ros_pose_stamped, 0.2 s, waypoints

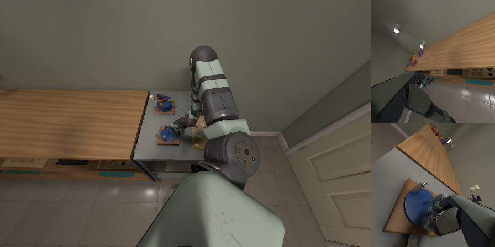R 386 -349 59, -1 -1 -100, 100 9 -1, 8, tips 12 27 105, 20 47 106, 6 50 106, -8 35 50. L 511 277 422, 0 0 -100, -100 0 0, 81, tips 13 10 103, 18 -89 104, 3 -89 105, -11 -90 102. Base. Head -54 55. Camera 96 -59 735, 33 -46 -82, -81 -59 0
right_pose: {position: {x: 0.3856, y: -0.3489, z: 0.0590}, orientation: {x: -0.675, y: -0.737, z: 0.007, w: 0.001}}
right_gripper: {position: 0.0084}
right_thumb: {thumb_x: 0.0124, thumb_y: 0.0274, thumb_z: 0.1047}
right_index: {index_x: 0.0201, index_y: 0.0473, index_z: 0.1058}
right_middle: {middle_x: 0.0057, middle_y: 0.0496, middle_z: 0.1059}
right_ring: {ring_x: -0.0081, ring_y: 0.0348, ring_z: 0.0498}
left_pose: {position: {x: 0.5108, y: 0.2770, z: 0.4222}, orientation: {x: 0.707, y: -0.707, z: -0.001, w: 0.001}}
left_gripper: {position: 0.0806}
left_thumb: {thumb_x: 0.0126, thumb_y: 0.0103, thumb_z: 0.1033}
left_index: {index_x: 0.0177, index_y: -0.0890, index_z: 0.1043}
left_middle: {middle_x: 0.0034, middle_y: -0.0895, middle_z: 0.1053}
left_ring: {ring_x: -0.0106, ring_y: -0.0901, ring_z: 0.1021}
base: {forward: 0.0000, left: 0.0000, turn_left: 0.000}
head: {pan: -0.945, tilt: 0.961}

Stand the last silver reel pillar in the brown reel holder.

right_pose: {position: {x: 0.3853, y: -0.3487, z: 0.0584}, orientation: {x: -0.675, y: -0.737, z: 0.008, w: 0.001}}
right_gripper: {position: 0.0000}
right_thumb: {thumb_x: 0.0134, thumb_y: 0.0304, thumb_z: 0.1037}
right_index: {index_x: 0.0201, index_y: 0.0453, index_z: 0.1048}
right_middle: {middle_x: 0.0056, middle_y: 0.0471, middle_z: 0.1049}
right_ring: {ring_x: -0.0082, ring_y: 0.0348, ring_z: 0.0497}
left_pose: {position: {x: 0.5110, y: 0.2770, z: 0.4221}, orientation: {x: 0.707, y: -0.707, z: -0.001, w: 0.000}}
